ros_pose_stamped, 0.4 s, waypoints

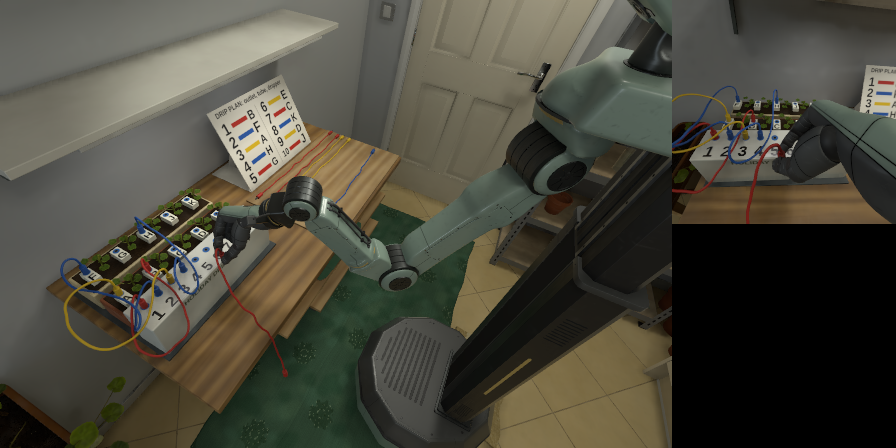R 627 355 1004, 18 47 -87, 94 -34 1, 1, tips 20 42 149, 21 71 150, 8 54 76, -13 52 68. Base. Camera 220 675 1613, 27 -64 -72, -88 -47 9
pose: {position: {x: 0.6268, y: 0.3548, z: 1.0045}, orientation: {x: -0.790, y: -0.556, z: -0.214, w: 0.145}}
gripper: {position: 0.0008}
thumb: {thumb_x: 0.0200, thumb_y: 0.0422, thumb_z: 0.1487}
index: {index_x: 0.0213, index_y: 0.0706, index_z: 0.1503}
middle: {middle_x: 0.0082, middle_y: 0.0536, middle_z: 0.0764}
ring: {ring_x: -0.0133, ring_y: 0.0515, ring_z: 0.0680}
base: {forward: 0.0000, left: 0.0000, turn_left: 0.000}

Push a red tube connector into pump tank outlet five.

pose: {position: {x: 0.6265, y: 0.3552, z: 1.0049}, orientation: {x: -0.790, y: -0.556, z: -0.214, w: 0.145}}
gripper: {position: 0.0000}
thumb: {thumb_x: 0.0210, thumb_y: 0.0478, thumb_z: 0.1474}
index: {index_x: 0.0220, index_y: 0.0644, index_z: 0.1482}
middle: {middle_x: 0.0080, middle_y: 0.0541, middle_z: 0.0761}
ring: {ring_x: -0.0133, ring_y: 0.0515, ring_z: 0.0681}
base: {forward: 0.0002, left: 0.0000, turn_left: 0.000}
